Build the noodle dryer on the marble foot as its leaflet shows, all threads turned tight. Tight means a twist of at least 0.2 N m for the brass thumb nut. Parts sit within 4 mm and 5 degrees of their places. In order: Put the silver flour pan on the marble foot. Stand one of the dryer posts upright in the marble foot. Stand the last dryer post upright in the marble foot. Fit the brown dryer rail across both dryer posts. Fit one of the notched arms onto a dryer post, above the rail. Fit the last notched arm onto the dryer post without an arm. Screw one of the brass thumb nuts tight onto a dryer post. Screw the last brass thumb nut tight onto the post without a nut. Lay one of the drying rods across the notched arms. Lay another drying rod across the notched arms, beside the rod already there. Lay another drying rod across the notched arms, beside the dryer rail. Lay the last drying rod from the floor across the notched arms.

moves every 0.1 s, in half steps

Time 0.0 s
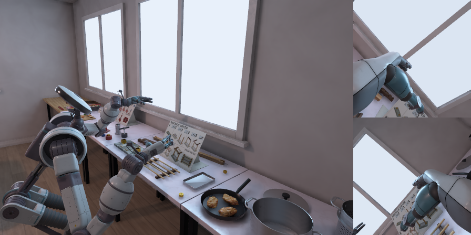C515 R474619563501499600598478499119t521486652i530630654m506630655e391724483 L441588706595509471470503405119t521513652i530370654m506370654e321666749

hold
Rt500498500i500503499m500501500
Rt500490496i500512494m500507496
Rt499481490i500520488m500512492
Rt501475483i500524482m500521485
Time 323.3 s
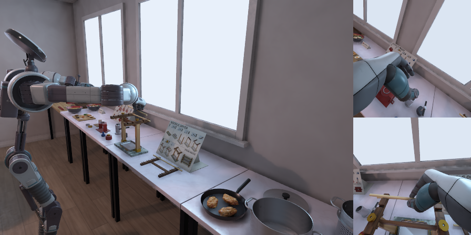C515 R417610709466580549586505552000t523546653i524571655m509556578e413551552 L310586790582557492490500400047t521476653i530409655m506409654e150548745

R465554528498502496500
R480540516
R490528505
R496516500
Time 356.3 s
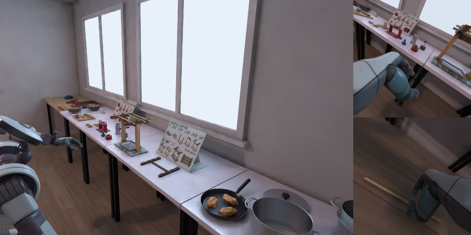C515 R414884577500600500572500569010t524537633i526580635m509554593e370760471 L301686685582557491490500401047t521476653i530409655m506409654e147625634

R504540500
R504542502500502500500
R502538502
R502530502
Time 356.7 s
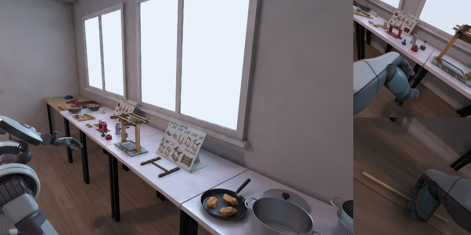C515 R415893578500600500573500569010t524537633i526580635m509554593e366762478 L301686685582557491490500401047t521476653i530409655m506409654e147625634

R502522498
R500512500500500498500
R498508500
hold
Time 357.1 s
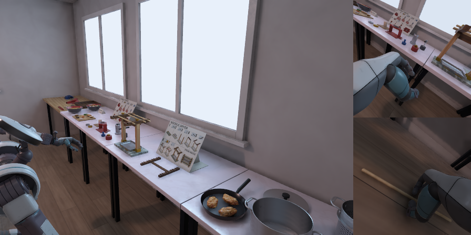C515 R415895578501600500573500569010t524537633i526579635m509554593e364763481 L301686685582557491490500401047t521476653i530409655m506409654e147625634

hold
hold
Ri499501501
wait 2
R500506498t500504500i500497501
Rt500505500i501496501
hold
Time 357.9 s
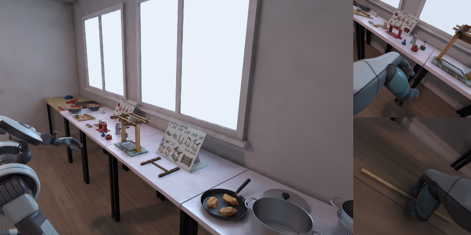C515 R415895578501600500573499569006t524539633i526578635m509554593e364764481 L301686685582557491490500401047t521476653i530409655m506409654e147625634

Rt500503500i501495500
Rt500502500i500495500
R496506496498500500500t500502500
R498504498t500503500i500496501
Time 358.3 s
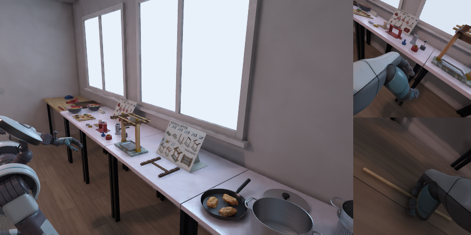C515 R415895578501600500573499569001t524542633i527573635m509554593e364764481 L301686685582557491490500401047t521476653i530409655m506409654e147625634

Rt500503500i500496501
Rt500504500i500496501
R498506496t500499500i501495500
Rt500500499i500499499
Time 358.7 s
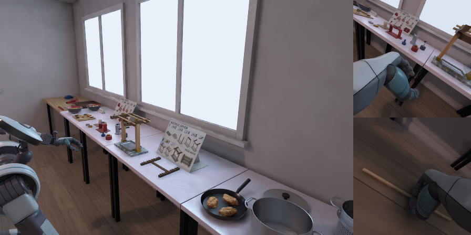C515 R415895578501600500573500568000t524545634i527570636m509554593e364763481 L301686685582557491490500401047t521476653i530409655m506409654e147625634

Rt501502498i501498498m500500497
Ri500499499m500499496
R498500498t500504499i500498500
R498496498m500500496
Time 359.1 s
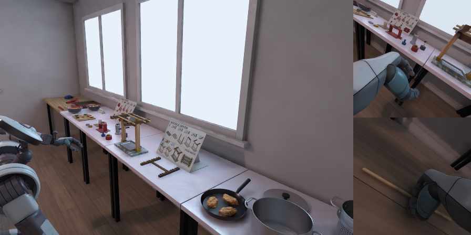C515 R415895578501600500573500569000t525545633i527570635m509554589e364764481 L301686685582557491490500401047t521476653i530409655m506409654e147625634

R498490498
R500482498i500496499m500500497e516490482
R500470500t501503499i501496498m500500497
R500460500t501504499i501495498m500500496
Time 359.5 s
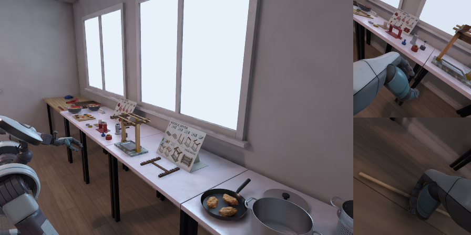C515 R415892577501600500573500569000t524546633i527570636m509554586e367762478 L301686685582557491490500401047t521476653i530409655m506409654e147625634

R500452500t501505498i501494497
R500456500m500500497
R500468500m500501497
R498482500
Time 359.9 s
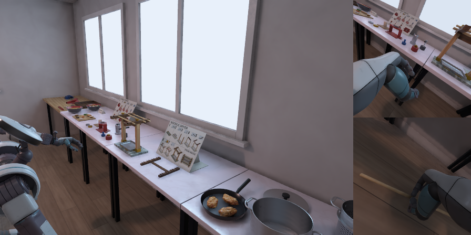C515 R415883578501600500573500568000t524546633i527569636m509554581e370760471 L301686685582557491490500401047t521476653i530409655m506409654e147625634

R502492500
R500498500m500501498
hold
hold
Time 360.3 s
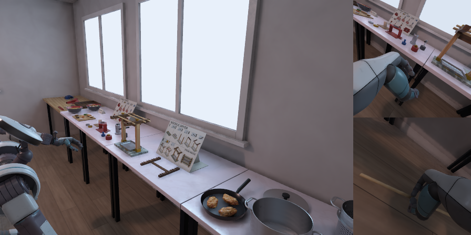C515 R415882577501600500573500569000t524546633i527569636m509556579e370759470 L301686685582557491490500401047t521476653i530409655m506409654e147625634

hold
R500490502
R500480504502500498500
R501462506504500498500
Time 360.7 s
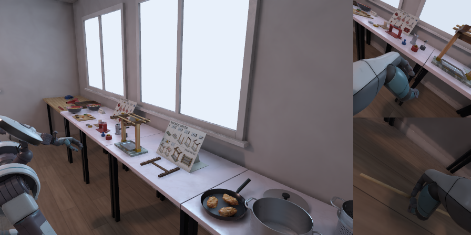C515 R415880578502600500573499568000t524546633i527569636m509556578e370759469 L301686685582557491490500401047t521476653i530409655m506409654e147625634

R497448506506500495500e509490467
R499426510507502493500e512484459
R497410512509502493500
R498392516509502491500
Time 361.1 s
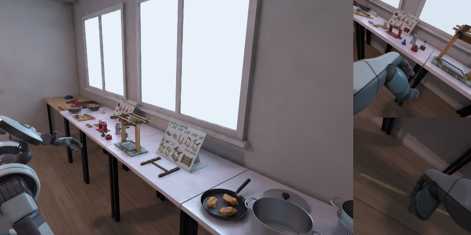C515 R415863580506600506573492567000t524546633i527569636m509556578e372756461 L301686685582557491490500401047t521476653i530409655m506409654e147625634

R496384517509502489500
R496378519511502489500e511480455
R498376518513500491500e516476460
R498376518511500491500e514478464
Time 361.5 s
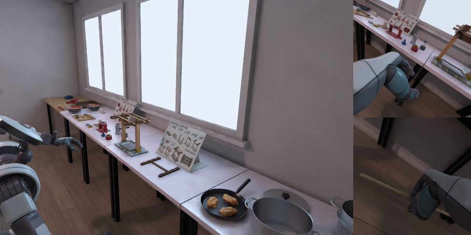C515 R414838584514598514573481566000t524546633i527569636m509556578e374752452 L301686685582557491490499401047t521476653i530409655m506409654e147625634

R496378517511502489500e511480471
R496378519511502489500e512482477
R496378519511502489500e512482481
R496378519511502489500e512484485
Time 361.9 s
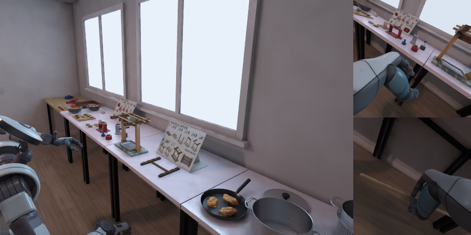C515 R414813588521595521572470563000t524546633i527569636m509556578e376748446 L301686685582557491490500401047t521476653i530409655m506409654e147625634

R498378518511502489500e513486489
R496378519511502491500e515486492
R496378519511502491500e516488496
R496378519513502489500e516488502
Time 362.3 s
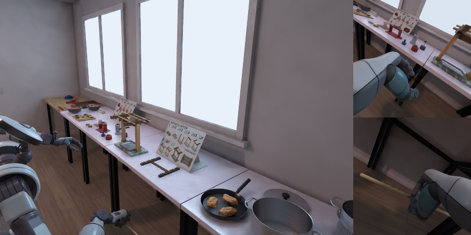C515 R413788592528592528571460559000t524546633i527569636m509556578e379745445 L301686685582557491490499401047t521476653i530409655m506409654e147625634

R496380521511500489500e517490508
R494380525511500489500e518492516
R493380527509502491500e519494526
R489382531509502491500e522496538
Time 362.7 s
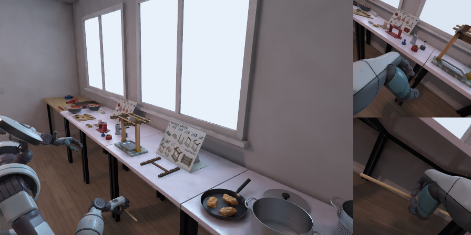C515 R413763597535587534568451555000t524546633i527569636m509556578e383744448 L301686685582557491490500401047t521476653i530409655m506409654e147625634

R488382535507502493500e523498548
R486384540507500493500e524500560
R484384544505500493500e525498570
R484388544506502495500e528496578
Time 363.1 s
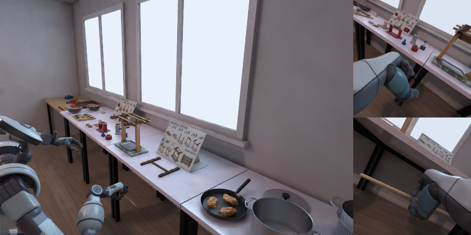C515 R410739606539584538566445552000t524546633i527569636m509556578e388743459 L301686685582557491490500401047t521476653i530409655m506409654e147625634

R483386546506502495500e527494586
R483388546506500495500e528492592
R483384548505500493500e528486596
R483386546505502493500e526480600
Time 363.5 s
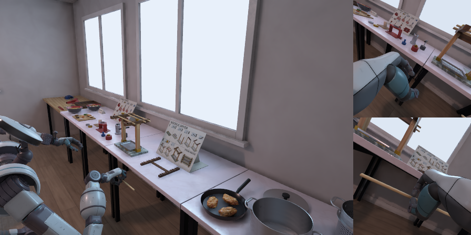C515 R407715615543581541564441549000t524546633i527569636m509556578e394741477 L301686685582557491490500401047t521476653i530409655m506409654e147625634

R481386546506502495500e525474602
R481386546506500495500e523468604
R483384548506500495500e523460604
R483386546506500495500e521454604
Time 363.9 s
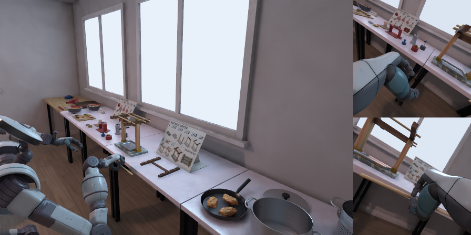C515 R403692625545578544562437547000t524546633i527569636m509556578e399735499 L301686685582557491490500401047t521476653i530409655m506409654e147625634

R483386546505502493500e519448603
R483386546505502493500e514444601
R483386546506500495500e512438599
R483386546506500495500e510434595
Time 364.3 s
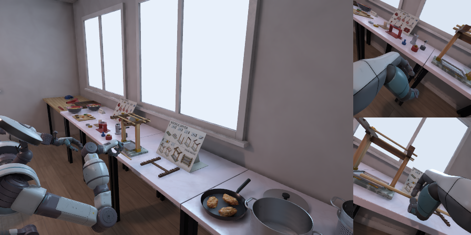C515 R400669634548574546560433544000t524546633i527569636m509556578e402723520 L301686685582557491490500401047t521476653i530409655m506409654e147625634

R483386546505500493500e507428592
R483384546507500493500t501505499i502493496e503424588
R483386546508500495500e500422582
R483386546506502495500e496418579
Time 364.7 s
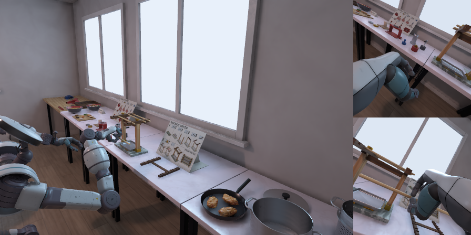C515 R396645644551571549558430541000t525546634i528569636m509556578e403708538 L301686685582557491490500401047t521476653i530409655m506409654e147625634

R483386546506502495500e492414575
R481386546507500493500e489416569
R483390546e488418564
R485402550506500495500e484422558
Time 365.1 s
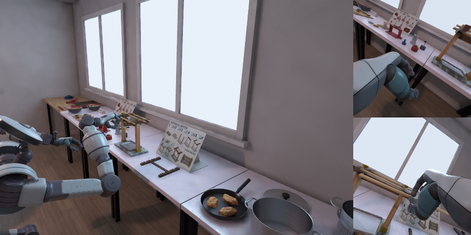C515 R393622654554567551556427538000t525546634i528569636m509556578e401690553 L301686685582557491490500401047t521476653i530409655m506409654e147625634

R485416554506500495500e481432552
R484438560506500495500e477448547
R484458564e474458541
R487480570504500498500e472472537
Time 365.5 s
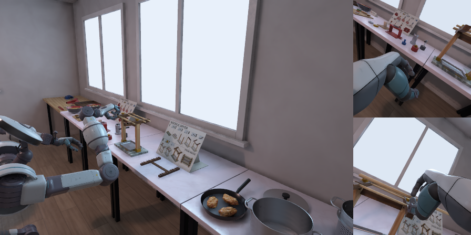C515 R390610666555565552555425536000t525546634i528569636m509556578e396678563 L301686685582557491490500401047t521476653i530409655m506409654e147625634

R489498573e484468524
R490514579e499456510
R492518577e508444501
R491524567e502458504
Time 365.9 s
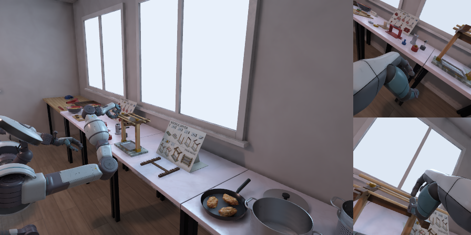C515 R388612682556564552554424536000t525546634i528569636m509556578e394669567 L301686685582557491490500401047t521476653i530409655m506409654e147625634

R492526557e502462502
R495526547e500474502
R498524534e504478498
R498524520e506484495
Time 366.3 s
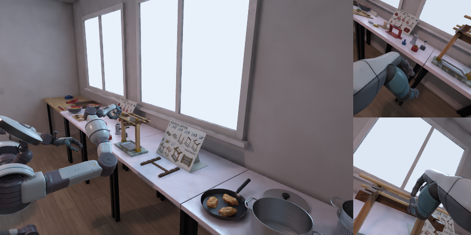C515 R387617691556564552554424535000t525546634i528569636m509556578e394662568 L301686685582557491490500401047t521476653i530409655m506409654e147625634

R499518510e509486491
R500512504e507494493
R500508500
hold
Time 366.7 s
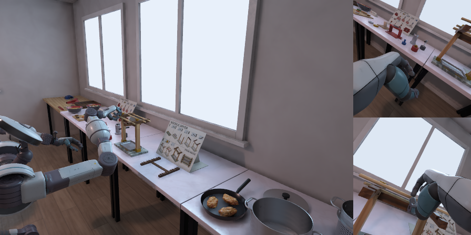C515 R387620692556564553554424535000t525546634i528569636m509556578e396661566 L301686685582557491490500401047t521476653i530409655m506409654e147625634

hold
hold
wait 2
R500504500
R500506498500500502500
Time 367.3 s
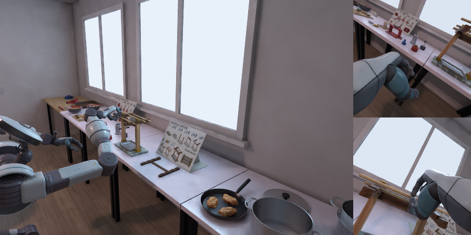C515 R387620692556564553554424536000t525546634i528569636m509556578e396661566 L301686685582557491490500401047t521476653i530409655m506409654e147625634

R502512498502498502500
R502514498
R502518500
R500518500
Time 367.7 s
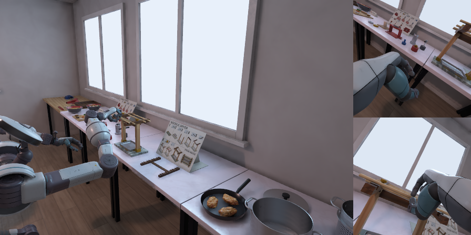C515 R387623692555564554554424535000t525546634i528569636m509556578e396664565 L301686685582557491490500401047t521476653i530409655m506409654e147625634

R500518500
R500516500
R500512500
R500508500
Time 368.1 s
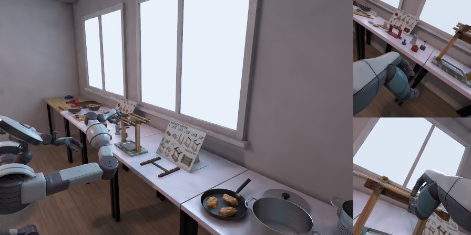C515 R387626692555564554554424535000t525546634i528569636m509556578e396666565 L301686685582557491490500401047t521476653i530409655m506409654e147625634

hold
hold
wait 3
Rt500502499i500497498
Rt501500500i500499500
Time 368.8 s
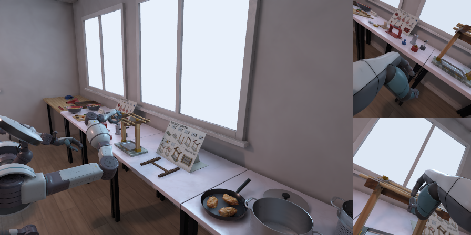C515 R387626692555564554554424535000t525546634i528569636m509556578e396667565 L301686685582557491490500401047t521476653i530409655m506409654e147625634

Rt500499500i500501500
Rt500499500
Rt500499500i500502500
Rt500498500i500502500
Rt500495500i500505500m500500501
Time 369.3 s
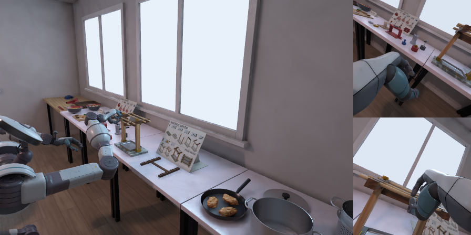C515 R387626692555564554554424535000t525544634i528572636m509556578e396667565 L301686685582557491490500401047t521476653i530409655m506409654e147625634

Rt500492500i499508500m500499506
Rt500489501i498511499m500500507
Rt500492499m500500507
Rt499495500m500500507
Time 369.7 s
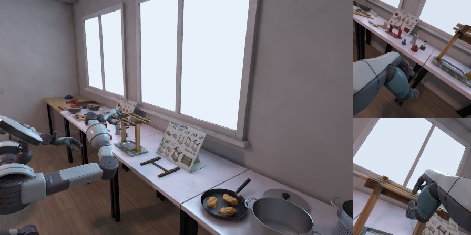C515 R387626692555564554554424535015t525533634i526582635m509555586e396667565 L301686685582557491490500401047t521476653i530409655m506409654e147625634

Rt499499499i499502500m500499506
Rm500499505
Rm500499503
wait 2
R498498498
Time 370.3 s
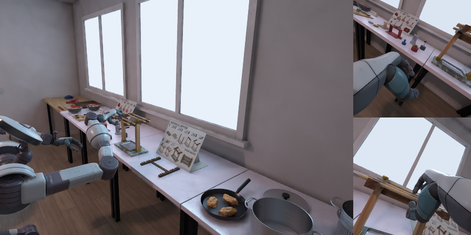C515 R387626692555564554554424535015t524533633i526583635m509554592e396667565 L301686685582557491490500401047t521476653i530409655m506409654e147625634

R498496496
R493492493e502490498
R489486487e502486500
R480478478e502482500
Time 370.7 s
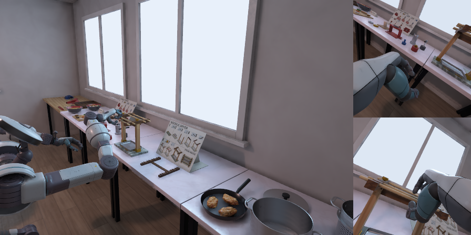C515 R386625690555564554554424535015t524533633i526583635m509554592e397665565 L301686685582557491490500401047t521476653i530409655m506409654e147625634

R474472464
R474470446
R477476430
R483486415e527500469
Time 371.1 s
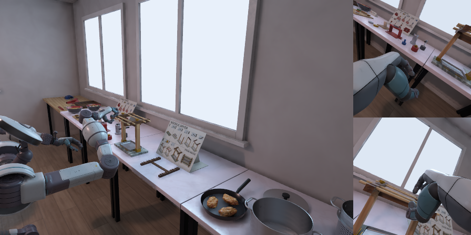C515 R380619680555564554554424535015t524533633i526584635m509554592e399664562 L301686685582557491490499401047t521476653i530409655m506409654e147625634

R488492403e534502458
R494498400e535506454
R495500410e528508461
R495502430e521506470
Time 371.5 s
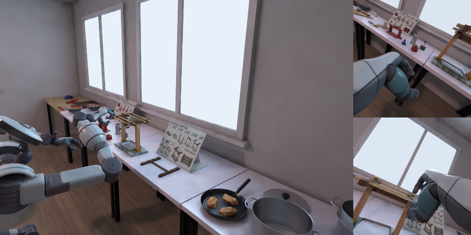C515 R379618661555563555554423535015t524533633i526584635m509554592e406665553 L301686685582557491490500401047t521476653i530409655m506409654e147625634

R495500454
R499500474
hold
hold
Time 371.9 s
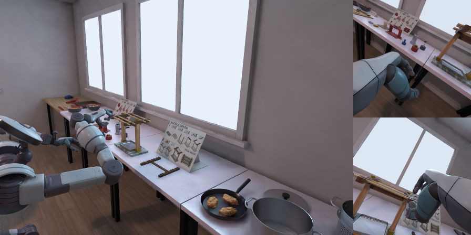C515 R378618654555564554554424535015t524533633i526584635m509554592e408666551 L301686685582557491490500401047t521476653i530409655m506409654e147625634

R498500500
hold
hold
hold
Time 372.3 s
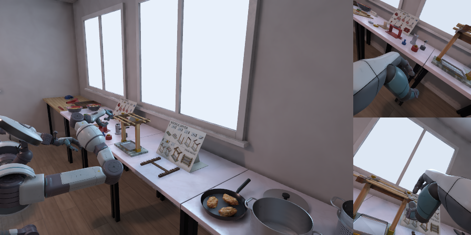C515 R378618654555564554554424535015t524533633i526584635m509554592e408666551 L301686685582557491490500401047t521476653i530409655m506409654e147625634

hold
hold
hold
hold
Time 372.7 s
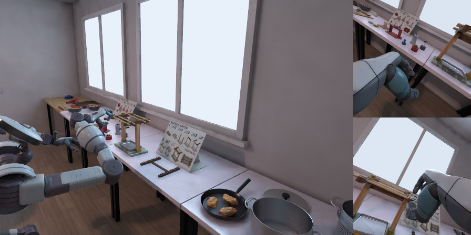C515 R378618654555564554554424535015t524533633i526584635m509554592e408666551 L301686685582557491490500401047t521476653i530409655m506409654e147625634

hold
hold
hold
hold
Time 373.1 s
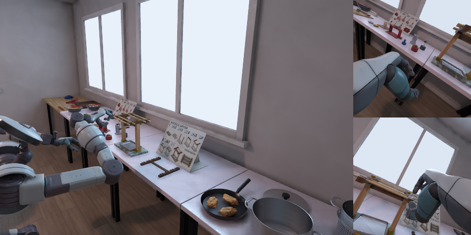C515 R378618654555564554554424535015t524533633i526584635m509554592e408666551 L301686685582557491490500401047t521476653i530409655m506409654e147625634

done
